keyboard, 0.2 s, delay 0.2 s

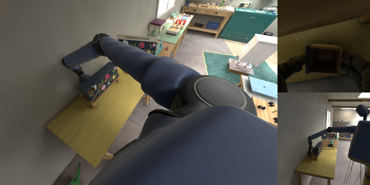R -535 805 675, 8 100 0, -70 6 -71, 81, tips 0 -53 177, 15 51 178, -15 51 178. Base. Camera 861, 0 80 60, 100 0 0

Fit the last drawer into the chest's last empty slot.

> r13 w1 x17 thumb 0 2 0 index 0 -2 0 middle 0 -3 0
